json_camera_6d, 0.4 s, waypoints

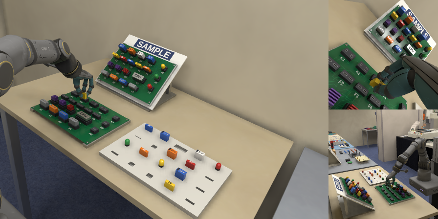R -291 -56 1006, -14 84 53, 60 -35 72, 3, tips 12 30 105, 22 44 106, 5 47 105. Base. Camera 581, 14 -84 -52
{"arm": {"position": [-0.291, -0.056, 1.006], "rotation": [-0.788, -0.415, 0.455, 0.601, -0.354, 0.717], "gripper": 0.003, "thumb": [0.012, 0.030, 0.105], "index": [0.022, 0.044, 0.106], "middle": [0.005, 0.047, 0.105]}, "base": [0.000, 0.000, 0.000]}

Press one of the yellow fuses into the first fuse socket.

{"arm": {"position": [-0.372, -0.078, 1.051], "rotation": [-0.777, -0.424, 0.464, 0.614, -0.352, 0.706], "gripper": 0.000, "thumb": [0.015, 0.050, 0.097], "index": [0.017, 0.033, 0.101], "middle": [0.005, 0.038, 0.101]}, "base": [0.000, 0.000, 0.000]}
